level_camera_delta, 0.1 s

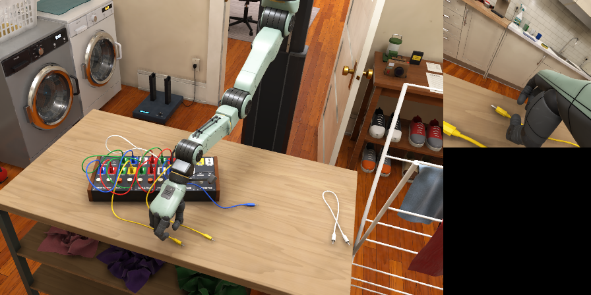R -102 963 814, 1 99 -15, -53 -13 -84, 13, tips 22 34 128, 23 79 130, 8 52 89, -14 48 80. Base. Camera 993, 4 60 80, 100 -6 0

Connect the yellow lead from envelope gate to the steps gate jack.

R513516494500500500499t500500500i500500500m500500499r500500500
